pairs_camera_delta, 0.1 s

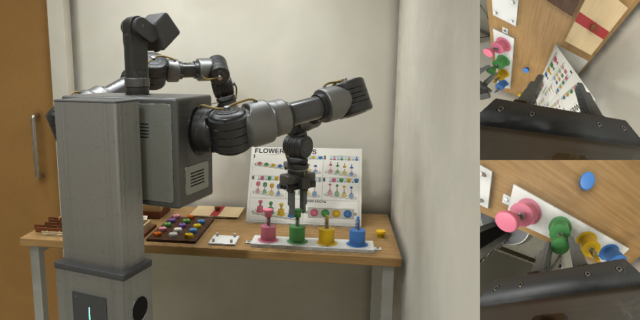R 184 161 1738, 1 99 17, 86 -10 50, 32. L -10 -68 1992, 26 95 17, -5 -17 99, 63. Base. Camera 574, -1 -99 -17

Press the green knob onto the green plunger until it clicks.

R: position x=-1 y=-1 z=+1 grip=-12 | L: position x=-1 y=+0 z=+0 | base forward=+0 left=+0 turn_left=+0.0
